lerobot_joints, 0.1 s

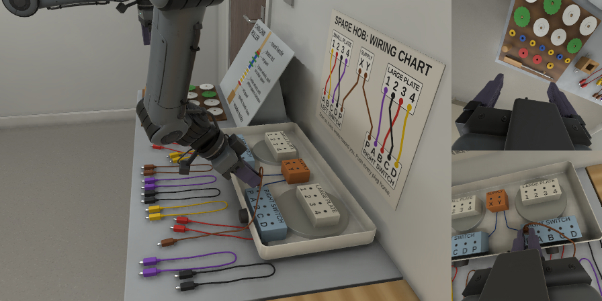R joints 27 72 -118 105 51 -36 80, 267 -433 93, 66 -15 -73, -21 -98 0, 11. L joints -38 7 -6 139 9 -101 0, 214 239 215, 0 0 -100, 0 -100 0, 94. Torso joints 787. Base. Camera -61 -1012 589, 35 77 -54, 91 -40 1
{"right_j1.pos": 27.1, "right_j2.pos": 71.5, "right_j3.pos": -117.8, "right_j4.pos": 105.3, "right_j5.pos": 51.4, "right_j6.pos": -36.5, "right_j7.pos": 80.2, "right_grip.pos": 11, "left_j1.pos": -37.9, "left_j2.pos": 7.1, "left_j3.pos": -6.1, "left_j4.pos": 139.5, "left_j5.pos": 9.3, "left_j6.pos": -101.2, "left_j7.pos": 0.1, "left_grip.pos": 100, "t1.pos": 787.0, "forward.pos": 0.0, "left.pos": 0.0, "turn_left.pos": 0.0}

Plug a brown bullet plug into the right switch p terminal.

{"right_j1.pos": 27.1, "right_j2.pos": 71.4, "right_j3.pos": -117.8, "right_j4.pos": 105.1, "right_j5.pos": 51.4, "right_j6.pos": -36.4, "right_j7.pos": 80.3, "right_grip.pos": 0, "left_j1.pos": -37.9, "left_j2.pos": 7.1, "left_j3.pos": -6.1, "left_j4.pos": 139.5, "left_j5.pos": 9.3, "left_j6.pos": -101.2, "left_j7.pos": 0.1, "left_grip.pos": 100, "t1.pos": 787.0, "forward.pos": 0.0, "left.pos": 0.0, "turn_left.pos": 0.0}
